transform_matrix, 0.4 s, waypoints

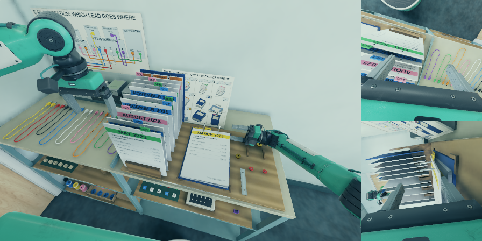R 690 -174 78, 10 99 -3, 4 -3 -100, 78. L 435 324 379, 0 0 -100, 0 100 0, 110. Base. Camera 136 14 679, 70 11 -70, 16 -99 0
right matrix: 0.994 0.035 0.102 0.690 -0.101 -0.034 0.994 -0.174 0.038 -0.999 -0.031 0.078; gripper: 0.078
left matrix: -1.000 0.000 -0.002 0.435 0.000 1.000 -0.002 0.324 0.002 -0.002 -1.000 0.379; gripper: 0.110
base: 0.000 0.000 0.000

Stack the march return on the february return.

right matrix: 0.993 0.061 0.104 0.688 -0.102 -0.030 0.994 -0.194 0.064 -0.998 -0.024 0.087; gripper: 0.075
left matrix: -1.000 0.000 -0.003 0.435 0.000 1.000 -0.001 0.323 0.003 -0.001 -1.000 0.379
